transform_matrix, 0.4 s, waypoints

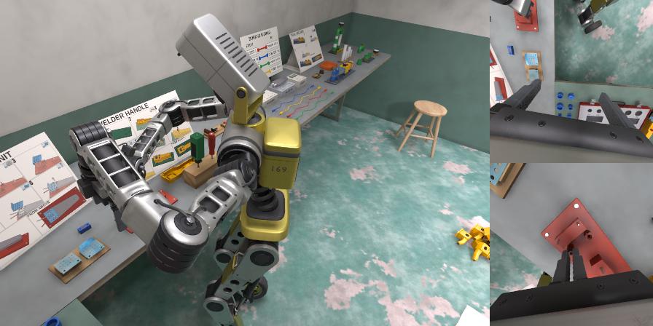R 399 66 44, 0 0 -100, 50 -86 0, 7. L 339 330 316, 0 0 -100, -77 64 0, 110. Base. Camera -3 846 883, 4 -80 -59, -99 -9 6
right matrix: 0.864 0.503 0.001 0.399 0.503 -0.864 -0.004 0.066 -0.002 0.004 -1.000 0.044; gripper: 0.007
left matrix: -0.642 -0.767 -0.001 0.339 -0.767 0.642 -0.001 0.330 0.002 0.000 -1.000 0.316; gripper: 0.110
base: 0.000 0.000 0.000

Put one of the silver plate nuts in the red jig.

right matrix: 0.864 0.503 0.001 0.399 0.503 -0.864 -0.004 0.066 -0.001 0.004 -1.000 0.040; gripper: 0.004
